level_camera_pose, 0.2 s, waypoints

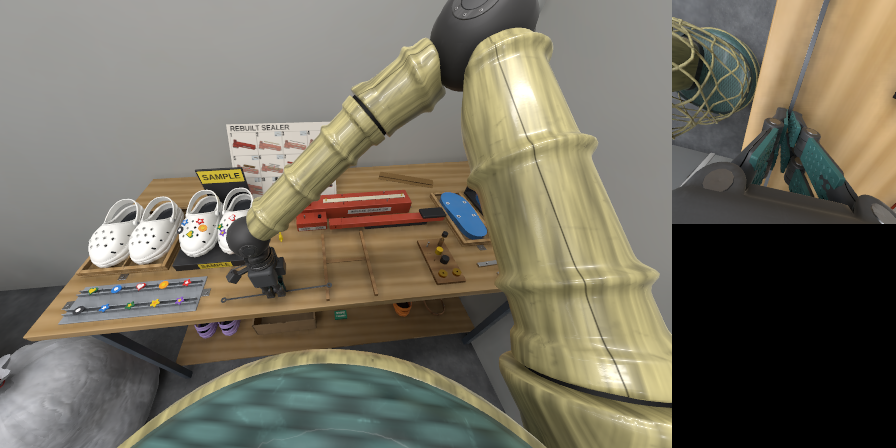R -170 580 313, 5 100 1, -13 0 99, 4. Base. Camera 610, 0 71 71, 100 0 0
R458645328505600501487500599004 B500500500

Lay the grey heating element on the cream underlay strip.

R461642333505600501487500599000
